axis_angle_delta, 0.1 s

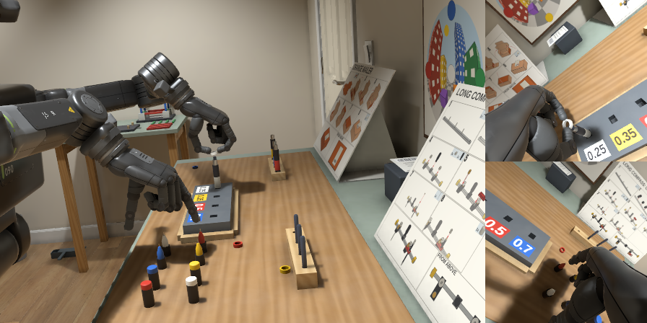R 414 -189 79, 1 0 -100, 100 0 1, 72, tips 15 -12 123, 16 106 123, 6 44 74, -10 40 66, -21 39 60. L 496 99 121, 0 0 -100, -100 0 0, 4, tips 17 -33 106, 18 -60 107, 6 -44 69, -10 -41 61, -21 -40 55. Base. Camera 581 -996 371, -2 97 -24, 100 0 -10

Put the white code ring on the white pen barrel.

right position: 0.0 0.0 0.0; gripper: 7.2; thumb: 0.0 0.0 0.0; index: 0.0 0.0 0.0; middle: 0.0 0.0 0.0; ring: 0.0 0.0 0.0; little: 0.1 0.0 0.1
left position: 0.0 0.0 0.0; rotation: 0.49 0.87 0.00 1.4; gripper: 0.3; thumb: 0.0 -0.1 -0.1; index: 0.0 0.2 -0.1; middle: 0.0 0.0 0.0; ring: 0.0 0.0 0.1; little: 0.0 0.0 0.0
base: 0.0 0.0 0.0
